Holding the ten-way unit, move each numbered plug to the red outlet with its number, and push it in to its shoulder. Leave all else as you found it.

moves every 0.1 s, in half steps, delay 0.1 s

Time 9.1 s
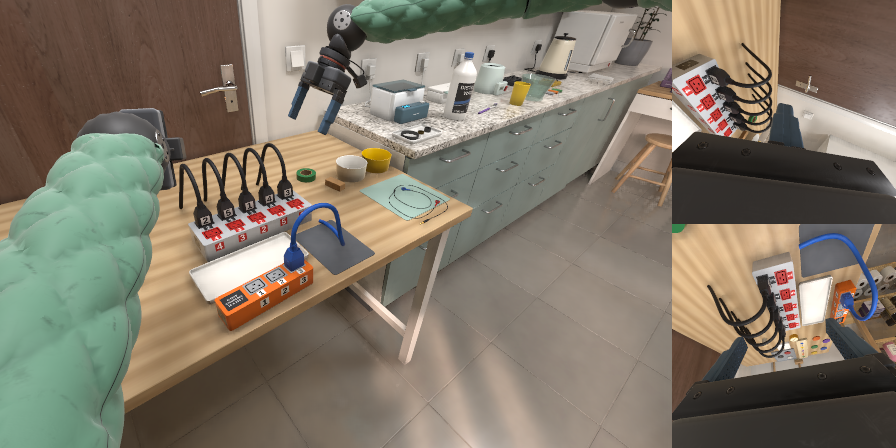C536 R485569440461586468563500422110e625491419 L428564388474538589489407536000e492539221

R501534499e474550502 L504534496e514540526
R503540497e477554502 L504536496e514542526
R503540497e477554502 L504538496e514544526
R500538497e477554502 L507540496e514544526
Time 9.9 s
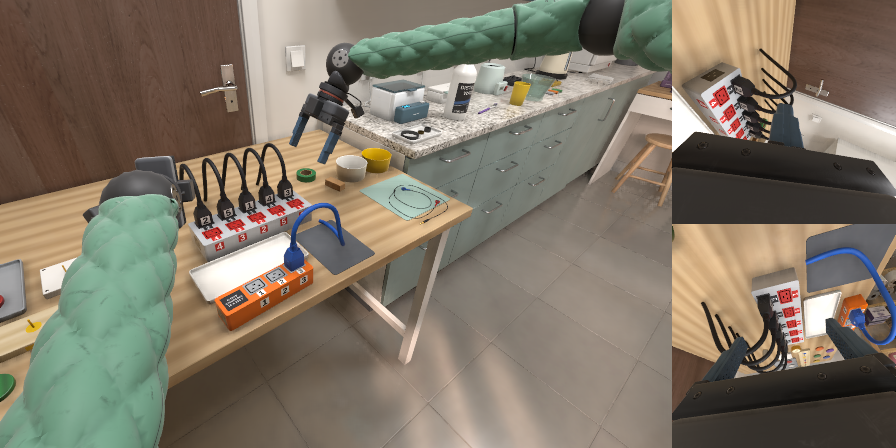C536 R485588440461587468563500422110e625509419 L428582388474538589489407536000e492557221

R501536499e477552502 L504536496e514542523
R500534497e479550501 L506534497e512540524
R504540496e480554502 L507538496e512544524
R503540497e479556501 L506540494e514546523
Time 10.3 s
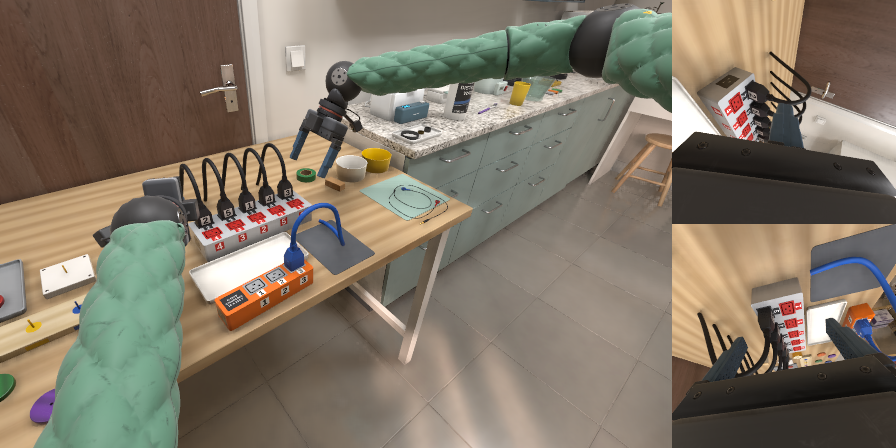C536 R485597440461587468563500422110e625519419 L428592388474538589489407536000e492566221

R501536499e477550502 L504534496e514542523
R501536499e477550502 L504536496e512542524
R503536497e480552502 L504534496e512542524
R503528497e482550501 L504528496e511540523
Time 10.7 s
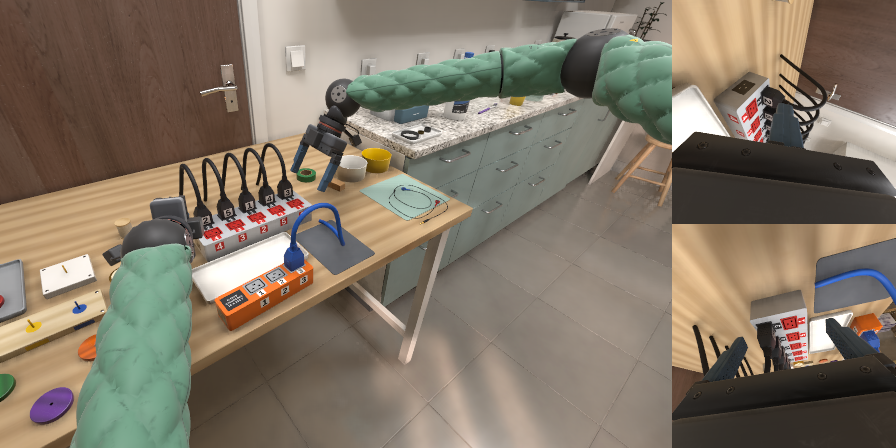C536 R485606440461587468563500422110e625528419 L428601388474538589489407536000e492575221

R500518497e482544501 L506518497e509532521
R503512497e480532502 L504510496
hold
hold
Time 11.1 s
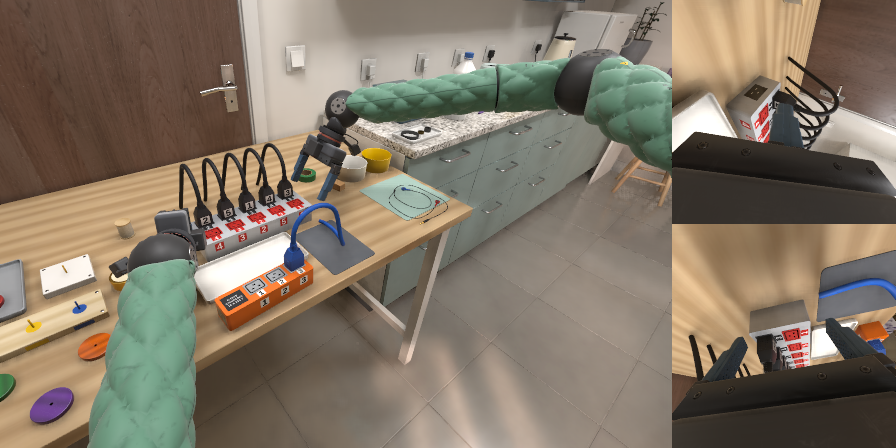C536 R485611440461587468563500422110e625533419 L428605388474538589489407536000e491579221

hold
hold
R497500497 L504498496
R483506494
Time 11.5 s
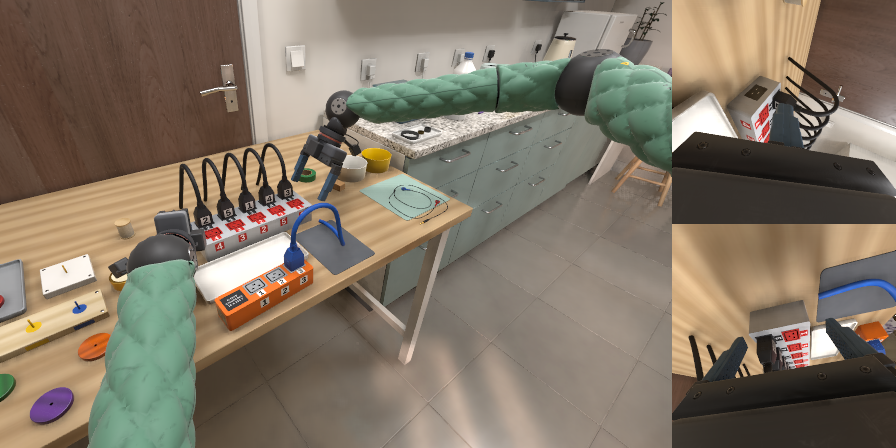C536 R485610440461586468563500422110e625533419 L428605388474538589489407536000e491579221

R469512488
R466524485
R473534484
R482536484
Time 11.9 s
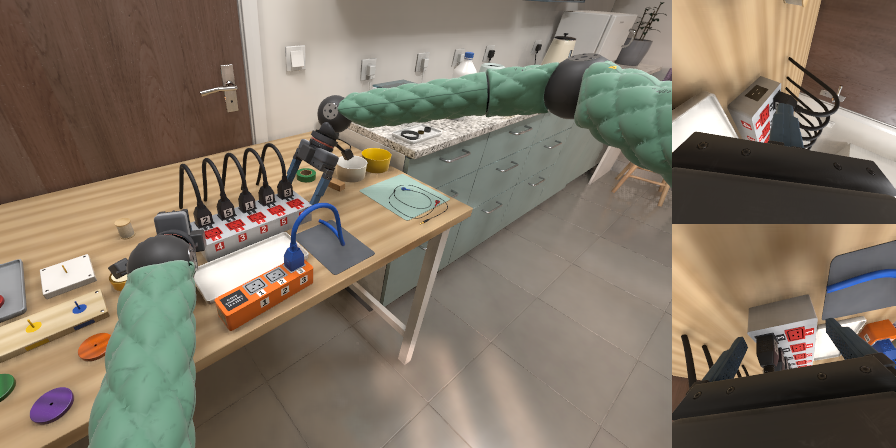C536 R479615438461586468563500422110e618536419 L428605388474538589489407536000e491579221

R486532486
R492518489
hold
hold
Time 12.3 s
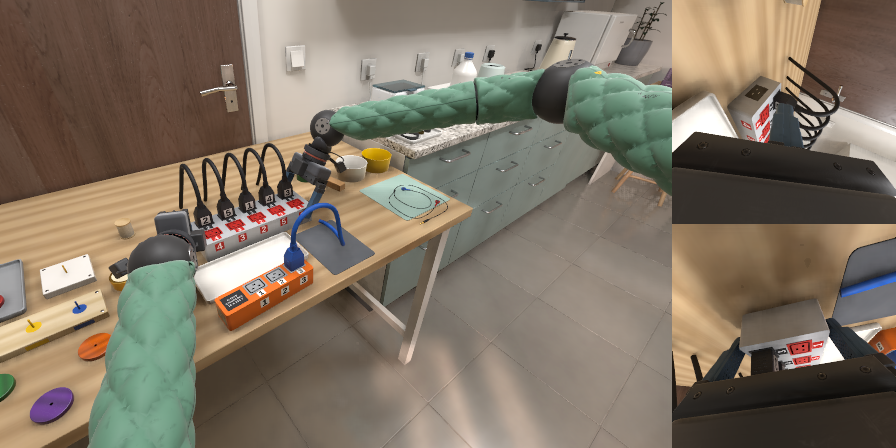C536 R476621436461586468563500422110e616537419 L428605388474538589489407536000e491579221

R503496497500502500475
R501496499 L506496497
hold
hold
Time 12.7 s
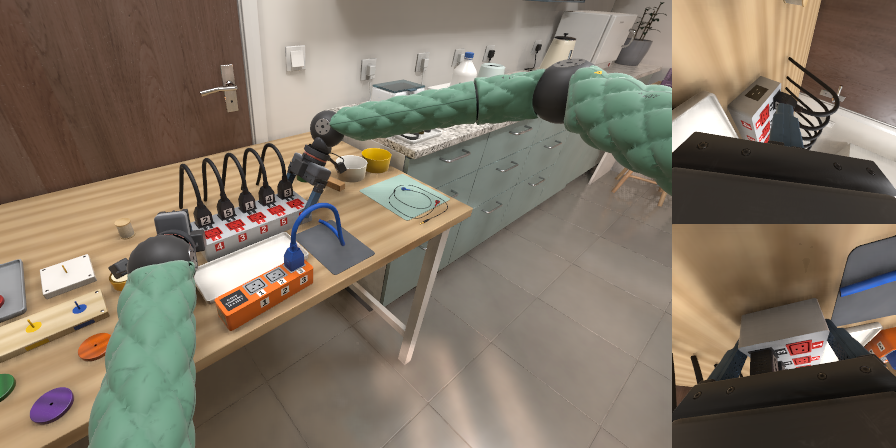C536 R476621436461586468563500422100e616537419 L428605388474538589489407536000e491579221

hold
L504494496
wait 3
R492496491
R482496481
R467496468500498500500
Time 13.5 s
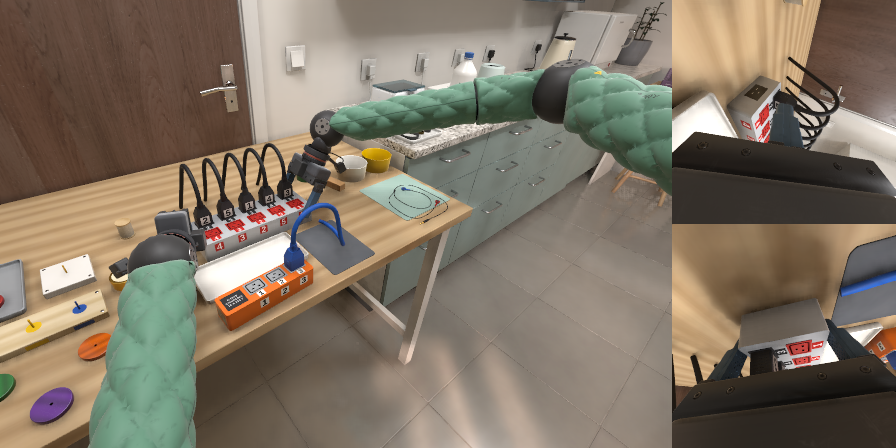C536 R475621435461587469562500422100e615537419 L428605388474538589489407536000e491579221

R458496460
R456496457 L503496494
R457496455
R457496455499496501500
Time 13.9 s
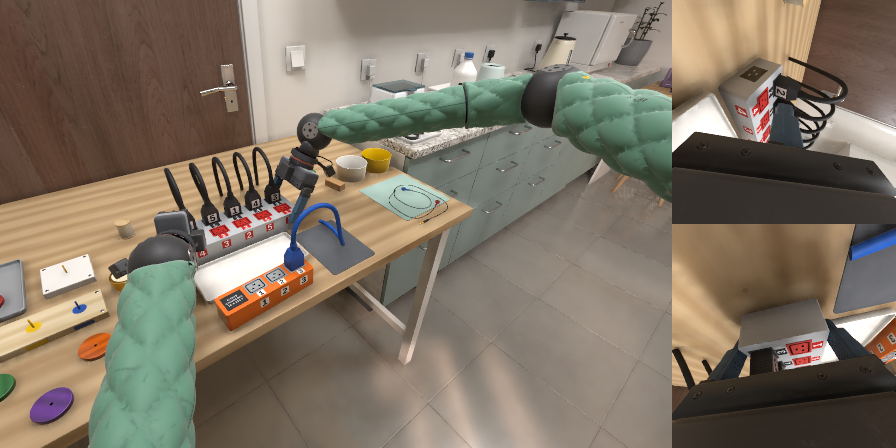C536 R467621428461587469562500422100e609540419 L428605388474538589489407536000e491579221

R457496455499494501500
R464496462
R471496470
R485496481499496501500
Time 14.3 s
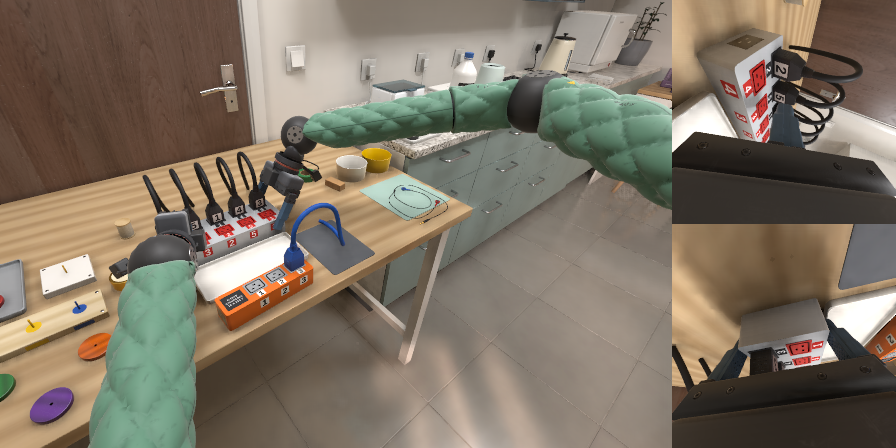C536 R459621421462587469564500423100e603542419 L428605388474538589489407536000e491579221

hold
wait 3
R503496497500500500500
hold
hold
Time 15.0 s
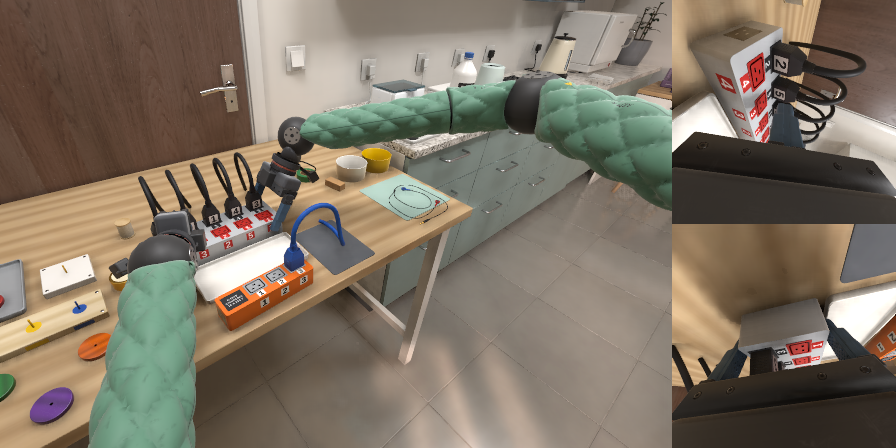C536 R459621421462587468564500423100e603543419 L428605388474538589489407536000e491579221

R500496497
R500496497500500500510 L504496496
hold
hold
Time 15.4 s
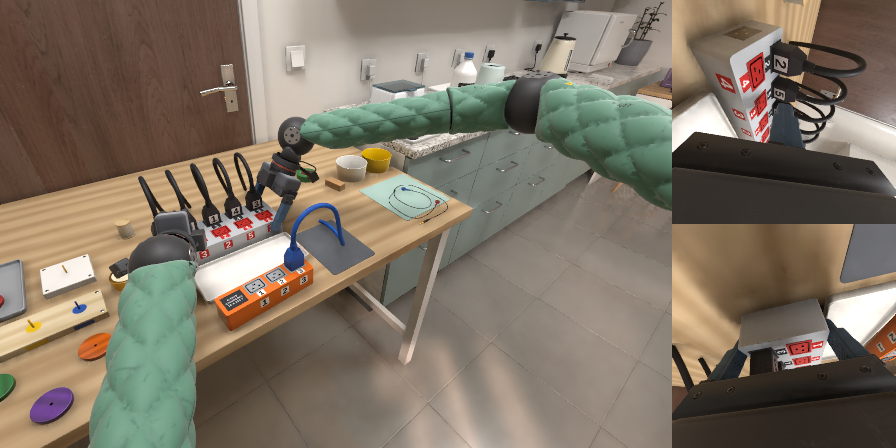C536 R459621421462587468564500423106e603543419 L428605388474538589489407536000e491579221

L507494496
R504488499 L508498500500498500500
R511468503500498500500 L514506509500492500500
R520448512500500500500 L517516514500488500500
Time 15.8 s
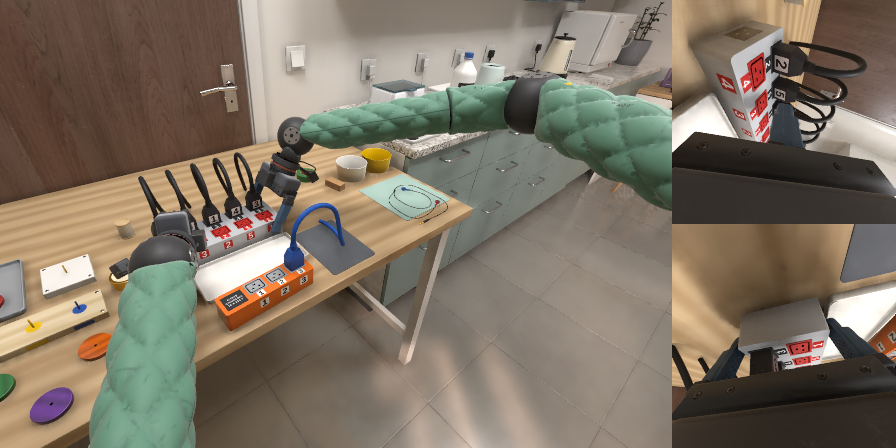C536 R459620421462587468564500423110e604542419 L428606388474538589489407536000e492580222

R531430523500506500500 L517524512500490500500
R535426530501520499500 L511526506500494500500
R530430535503542497500 L508518500
R519446526502560496500 L507510496
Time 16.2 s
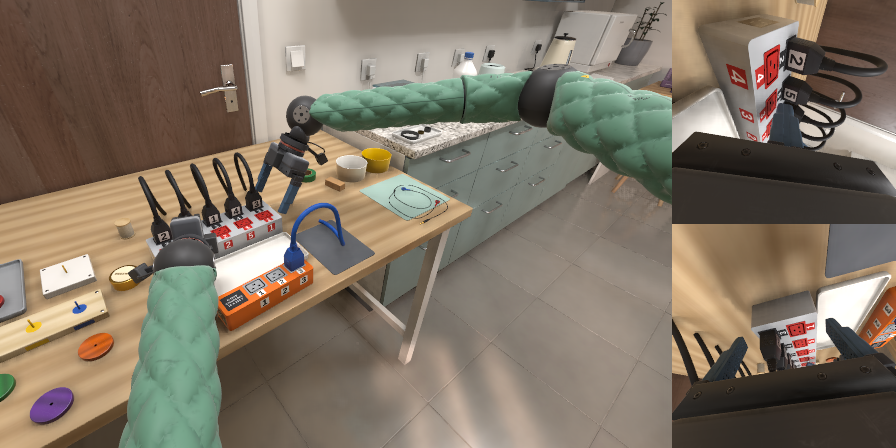C536 R465607427459587473555500417110e613537419 L430612391468538587486407535000e495584225

R503464506500566494500 L506508494
R486476483499568493500 L504508496
R474484467499568493500 L504512499e511490526
R470490457499570493500 L504522499e508486526
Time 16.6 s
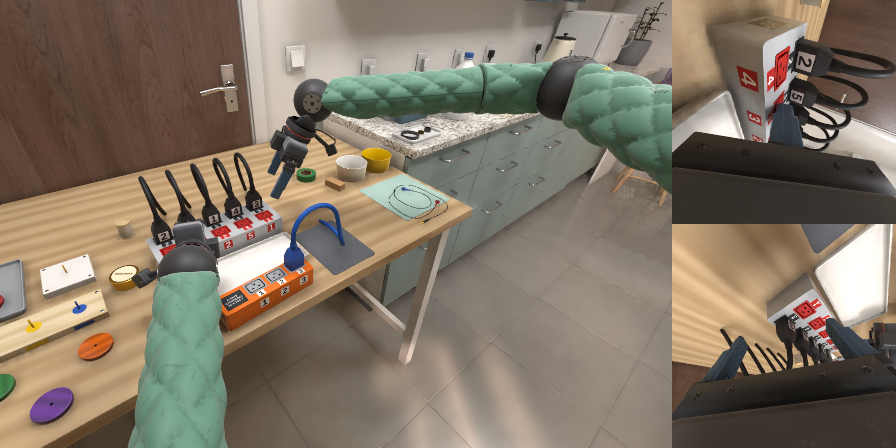C536 R464600427455589494509498400110e614536419 L430613391468537587487407535000e496584225

R467494454499570493500 L504530502e511486529
R466498455497568491500 L504536502e512492527
R466500455497568491500 Le512496524
R463502458499568493500
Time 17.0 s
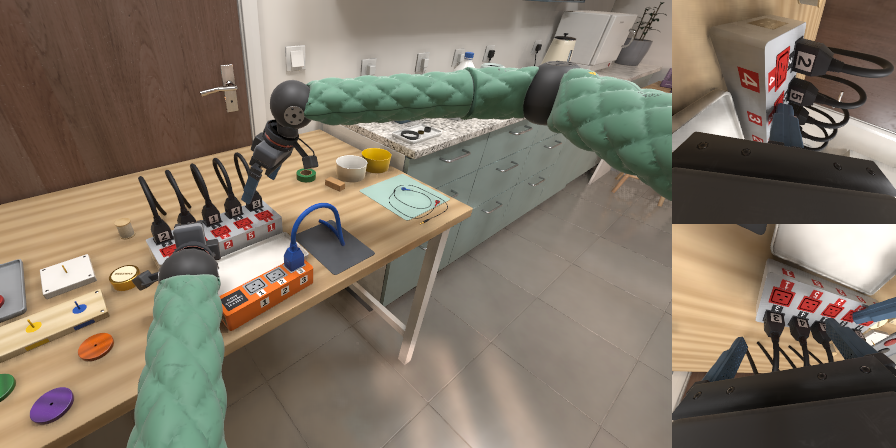C536 R458598417463592515459498409110e601541419 L430613391467534588488406532000e495582226

R455504465499568493500e401532487
R452510485497556494460e404526484
R457524510500532497460
R470534529500510500460 L506536503
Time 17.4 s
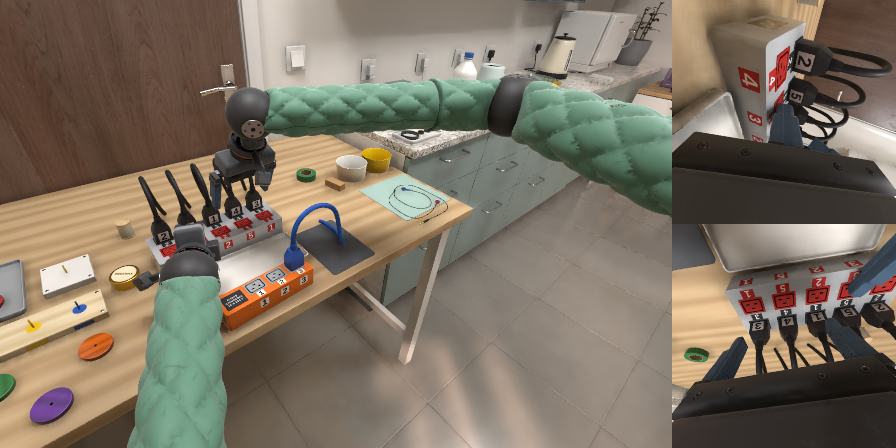C536 R448601412477593527424500435110e585546416 L430613391467534588488406532000e495582226

R480540528500500500460
R487538521500500500460 L507536504
R484546515500498500476
R474556511
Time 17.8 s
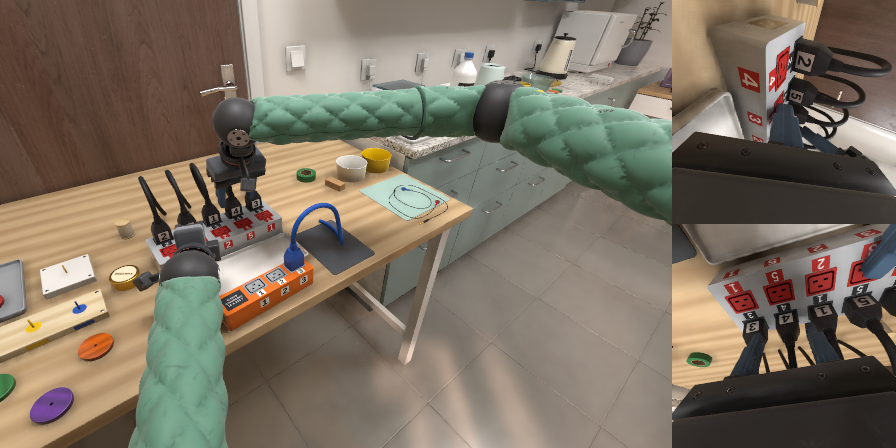C536 R446607417479593529422502438043e580549415 L430613391467534588489406532000e496582227

R490522507498498504500 L506536503
R501494499498498504477
R506492497500498503500 L503536503
hold
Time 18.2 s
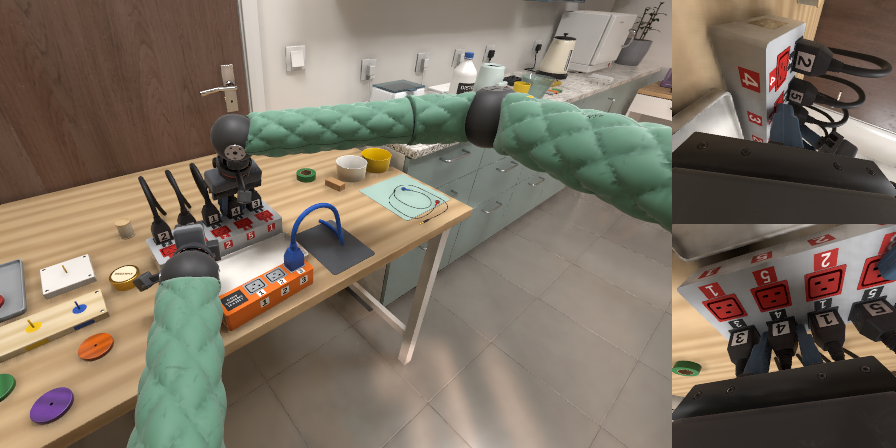C536 R442613418477593528423500436033e580550415 L430613391467534588488406532000e495582226

hold
R503492497 L503536503492500497500
R503488497
R503482497
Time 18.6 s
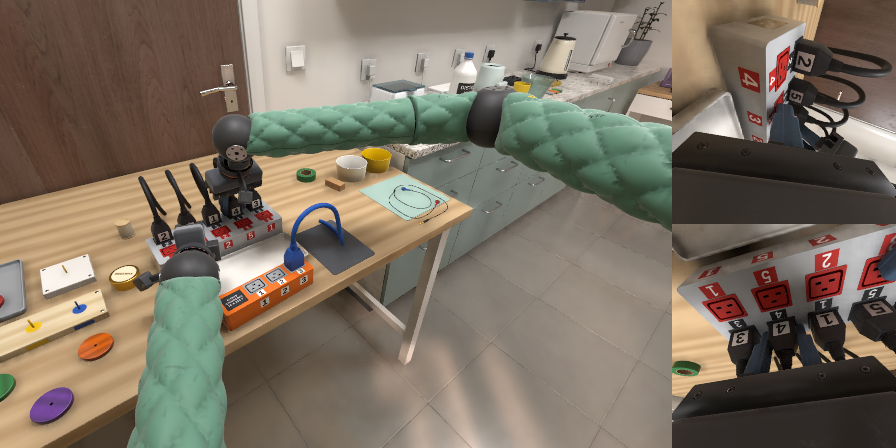C536 R443613418477593528423500436033e580550415 L430613391467534588488406531000e495582226

R503476497
R503470497
R503464497500500500500
R503460497
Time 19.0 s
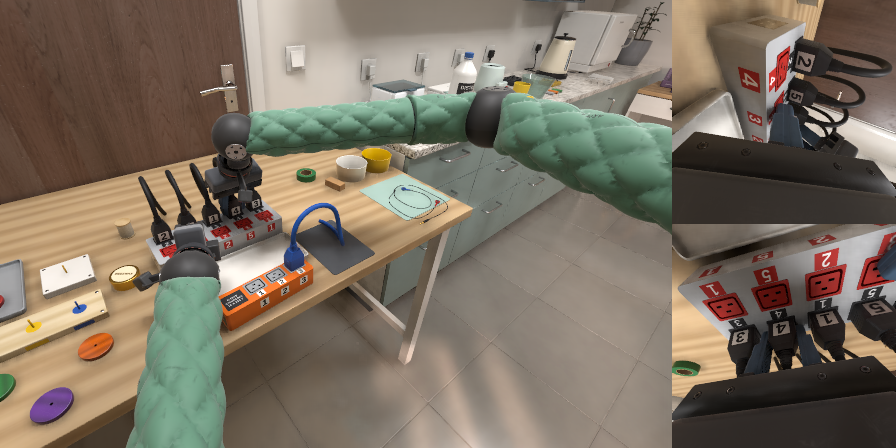C536 R442612418477594527423500436033e581550415 L430613391467534588488406532000e495583225

R503460497
R503478497
R500494500
hold
